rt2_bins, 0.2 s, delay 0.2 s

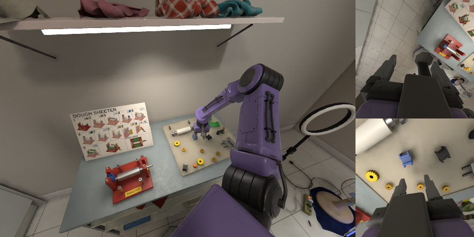R 394 -513 81, 0 0 -100, -59 -81 0, 49. L 550 301 475, 0 0 -100, 0 -100 0, 94. Base. Head -42 42. Camera 112 -56 717, 55 -50 -67, -67 -74 0

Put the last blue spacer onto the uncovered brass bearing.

0 143 122 128 128 128 138 121 128 128 128 128 128 128 0 128 128 128 128 128
